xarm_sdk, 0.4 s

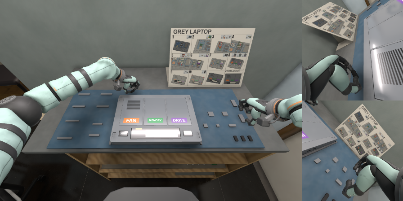R 403 -348 115, 0 1 -100, 100 1 0, 21, tips 13 16 91, 14 62 91, 5 37 62. L 607 96 38, -3 2 -100, -62 78 4, 11, tips 15 -22 91, 15 -54 92, 5 -37 56. Base. Head 0 43. Camera 141 -2 524, 64 0 -77, 0 -100 0
right.set_servo_cartesian([402.6, -348.2, 114.6, 179.8, -0.3, 90.7])
right.set_gripper_position(219)
right.move_thumb(13.4, 16.1, 90.5)
right.move_index(13.6, 62.4, 91.1)
right.move_middle(5.2, 36.6, 62.0)
left.set_servo_cartesian([607.1, 96.3, 38.0, 178.0, -0.6, -141.4])
left.set_gripper_position(113)
left.move_thumb(14.6, -22.2, 90.8)
left.move_index(14.8, -54.5, 91.6)
left.move_middle(5.3, -36.6, 56.4)
base.move(0.0, 0.0, 0.0)
head.move(-0.1, 43.1)

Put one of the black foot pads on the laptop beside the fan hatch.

right.set_servo_cartesian([402.3, -347.9, 114.8, 179.7, -0.2, 90.7])
right.set_gripper_position(217)
right.move_thumb(13.4, 16.5, 90.5)
right.move_index(13.1, 62.5, 91.1)
right.move_middle(5.2, 36.6, 61.9)
left.set_servo_cartesian([582.0, 119.6, 66.0, 180.8, -5.0, -117.9])
left.set_gripper_position(0)
left.move_thumb(14.5, -24.3, 89.3)
left.move_index(15.6, -49.8, 89.6)
left.move_middle(5.3, -36.6, 54.3)
base.move(0.0, -0.1, 0.0)
